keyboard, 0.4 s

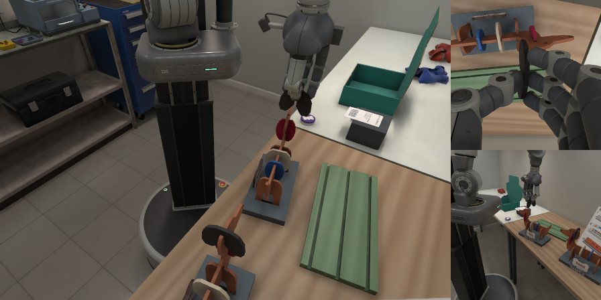R 171 309 569, 5 99 10, 48 -11 87, 0, tips 0 -13 175, 30 10 177, 0 9 178, -30 8 178. Base. Camera 1465, 0 66 75, 100 -1 0

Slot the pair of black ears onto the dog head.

> a6 f9 w14 q7
